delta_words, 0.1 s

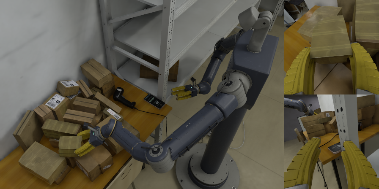R 219 1376 1192, -92 -11 -37, -39 31 87, 54. L -346 1273 739, -83 55 -9, -5 10 99, 85. Camera 1445, 0 76 66, 100 0 0

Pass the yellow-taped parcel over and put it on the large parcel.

R right 0 close 1 L right 0 close 16
